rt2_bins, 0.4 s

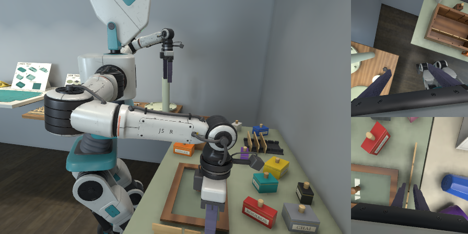R 280 -615 51, 0 0 -100, -43 -90 0, 26. L 360 320 276, 0 0 -100, 0 -100 0, 128. Camera 98 -988 480, 22 92 -32, 97 -23 2

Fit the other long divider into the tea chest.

0 128 128 114 128 128 128 203 128 128 128 128 128 128 0
